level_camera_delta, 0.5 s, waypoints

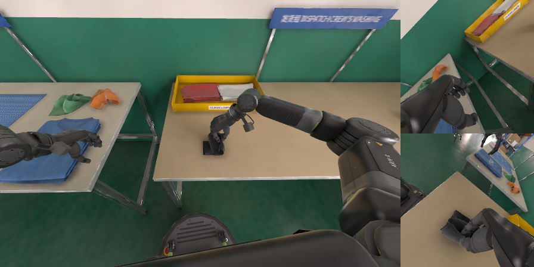R 96 495 369, 14 99 0, -99 14 1, 2, tips 16 35 125, 21 52 126, 7 52 126, -13 47 121, -28 48 109. L -391 427 255, 0 100 0, -7 0 -100, 50, tips 15 -14 124, 21 -79 125, 4 -79 125, -13 -80 122, -27 -82 110. Base. Head -8 48. Camera 559, 1 78 63, 100 -1 0

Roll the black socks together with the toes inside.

R519515501500503537498t503537482i499480491m497488494r500500500l500500500 L500500500500500500499t500501500i500500500m500500500r500499500l500500500 B500500500
